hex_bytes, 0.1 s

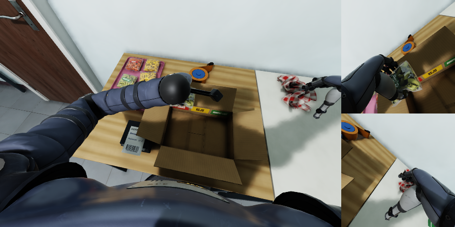R 493 390 276, 0 100 0, 12 0 99, 96, tips 15 -12 123, 21 106 124, 4 106 125, -13 107 122, -28 104 102. L 51 424 330, 3 99 13, -21 13 -97, 64, tips 16 -7 125, 21 -86 125, 4 -86 125, -12 -82 122, -28 -83 109. Base. Head 7 60. Camera 608, 0 87 50, 100 0 0

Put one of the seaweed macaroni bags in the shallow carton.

80080080080080080000080080080080080080080080080080080080080080080091982E85A81280B8195D2800800800800800800800800800800800800800800800800800800800800
